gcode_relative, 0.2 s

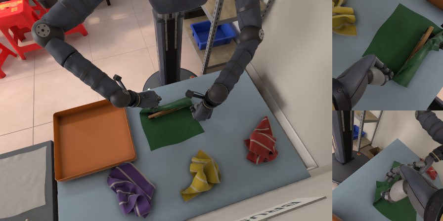R 383 -241 60, -10 0 -99, -17 99 1, 37, tips 15 21 125, 23 72 125, 6 73 126, -10 40 66, -21 40 59. L 451 -44 28, -67 -1 -74, -69 37 62, 0, tips 14 -41 125, 24 -46 124, 7 -49 126, -10 -43 56, -22 -42 51. Base. Camera 829 -262 847, -44 10 -89, 28 96 -3

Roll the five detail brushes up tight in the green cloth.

T1 G91 G1 X-8.5 Y-0.3 Z-9.0 A0.6 B-3.1 C0.8 S36.1
